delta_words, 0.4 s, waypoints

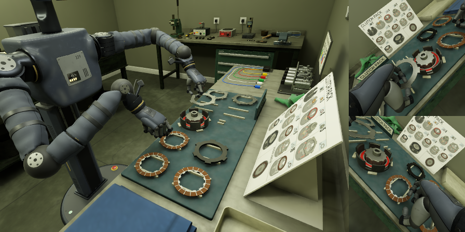R -91 455 615, -3 99 10, 96 6 -28, 19, tips 17 23 106, 17 70 107, 7 43 74, -10 41 66, -21 39 59. L 74 432 891, -9 99 -8, -69 -1 72, 8, tips 18 -31 107, 18 -62 109, 6 -45 63, -10 -43 56, -22 -42 51. Base. Camera 513, -3 52 86, 100 6 0

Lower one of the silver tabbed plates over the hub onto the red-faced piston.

R up 1 tipaway 0t500500500i500500500m500500500r500499500l500500501 L left 29 up 3 near 68 tipaway 2 cw 14 tipleft 2 close 8t500493496i502510494m500501501r500500500l500500500 B500500500
